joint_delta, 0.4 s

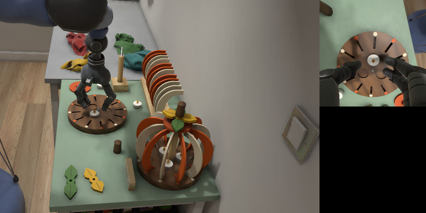R joints 100 31 -117 119 -67 -3 20, 626 -111 82, 0 1 -100, -91 42 0, 52, tips 0 -38 177, 15 37 178, -15 36 178. Torso joints 693. Base. Camera 580 -1170 830, 23 79 -57, 97 -19 13

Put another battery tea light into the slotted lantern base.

R503495509488494512530499t500500500i500500500m500500500 B500500500
